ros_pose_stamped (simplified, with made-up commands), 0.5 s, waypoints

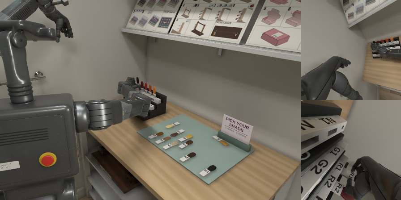R 733 -568 148, 33 -93 -13, 94 34 -5, 10, tips 18 30 106, 18 65 108, 7 45 63, -10 43 56, -22 42 51. L 512 -123 508, 7 -4 -100, -86 50 -8, 96, tips 15 12 123, 21 -106 124, 4 -106 125, -13 -107 122, -28 -104 102. Base. Camera -660 -179 650, 87 -30 -39, -31 -95 3
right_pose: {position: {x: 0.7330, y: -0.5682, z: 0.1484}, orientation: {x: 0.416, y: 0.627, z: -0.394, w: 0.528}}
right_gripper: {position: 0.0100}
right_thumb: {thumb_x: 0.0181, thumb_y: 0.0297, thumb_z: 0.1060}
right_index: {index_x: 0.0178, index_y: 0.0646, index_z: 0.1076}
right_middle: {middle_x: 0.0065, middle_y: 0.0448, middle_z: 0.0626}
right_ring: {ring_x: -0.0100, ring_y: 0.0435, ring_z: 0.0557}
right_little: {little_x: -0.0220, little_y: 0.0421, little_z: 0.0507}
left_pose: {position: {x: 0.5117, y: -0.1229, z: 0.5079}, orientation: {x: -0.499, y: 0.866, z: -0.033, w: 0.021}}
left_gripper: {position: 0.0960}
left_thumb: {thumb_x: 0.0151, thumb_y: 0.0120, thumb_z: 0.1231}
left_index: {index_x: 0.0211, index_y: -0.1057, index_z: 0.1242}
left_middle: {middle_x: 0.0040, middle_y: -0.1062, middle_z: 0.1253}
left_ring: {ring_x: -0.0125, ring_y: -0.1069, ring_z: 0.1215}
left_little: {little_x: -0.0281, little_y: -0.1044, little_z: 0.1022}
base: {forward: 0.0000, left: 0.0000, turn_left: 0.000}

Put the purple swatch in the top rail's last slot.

right_pose: {position: {x: 0.7333, y: -0.5708, z: 0.1365}, orientation: {x: 0.447, y: 0.626, z: -0.397, w: 0.501}}
right_gripper: {position: 0.0000}
right_thumb: {thumb_x: 0.0186, thumb_y: 0.0365, thumb_z: 0.1031}
right_index: {index_x: 0.0185, index_y: 0.0591, index_z: 0.1052}
right_middle: {middle_x: 0.0065, middle_y: 0.0448, middle_z: 0.0625}
right_ring: {ring_x: -0.0101, ring_y: 0.0437, ring_z: 0.0555}
right_little: {little_x: -0.0213, little_y: 0.0412, little_z: 0.0514}
left_pose: {position: {x: 0.5120, y: -0.1227, z: 0.5077}, orientation: {x: -0.500, y: 0.865, z: -0.035, w: 0.021}}
base: {forward: -0.0001, left: -0.0003, turn_left: 0.001}
